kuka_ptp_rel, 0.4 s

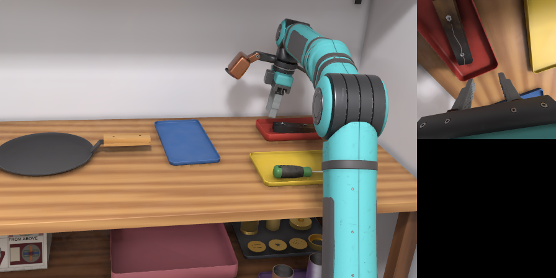R joints -5 24 70 10 86 -90, 888 118 88, -4 17 -98, -100 -8 3, 49. Camera -545 247 636, 91 3 -42, 6 -100 6

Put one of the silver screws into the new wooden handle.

PTP_REL {A1 3.55, A2 2.78, A3 -2.60, A4 -6.38, A5 -1.42, A6 -1.43}
GRIP(26.3)
